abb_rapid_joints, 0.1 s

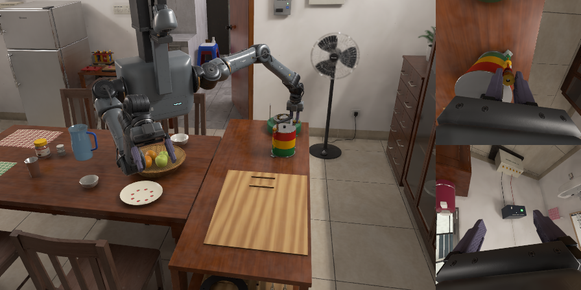R joints 49 -3 2 103 -16 -101 13, 674 -224 567, 78 0 -62, 0 100 0, 94. L joints 47 109 -125 60 -19 41 21, -51 843 189, 0 0 -100, 71 71 0, 25. Torso joints 510. Base. Camera 1670 -490 1144, -80 38 -46, 44 90 -3
T_ROB_R: MoveAbsJ [49.1,-3.1,2.3,103.1,-16.1,-101.0,13.3], vmax, fine, tool0;
T_ROB_R: g_MoveTo 94.0;
T_ROB_L: MoveAbsJ [47.4,108.9,-124.5,60.4,-18.6,41.0,21.5], vmax, fine, tool0;
T_ROB_L: g_MoveTo 24.7;
Set_torso [509.9];
Set_base [0.0,0.0,0.0];

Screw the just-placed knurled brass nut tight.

T_ROB_L: MoveAbsJ [46.8,108.8,-124.5,60.4,-17.9,41.1,20.0], vmax, fine, tool0;
T_ROB_L: g_MoveTo 0.1;
